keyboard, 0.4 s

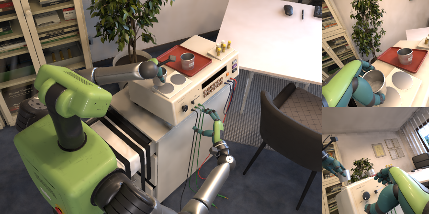R 190 1169 986, -70 20 69, 47 -59 65, 70, tips 15 4 125, 21 89 126, 4 89 125, -12 90 122, -28 92 108. L 17 1077 1169, 35 91 23, 31 11 -94, 57, tips 16 -12 124, 21 -83 125, 4 -85 125, -13 -80 122, -27 -81 109. Camera 2125, 1 74 67, 100 -2 0

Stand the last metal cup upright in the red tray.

L> r19 x15 ring 0 1 0
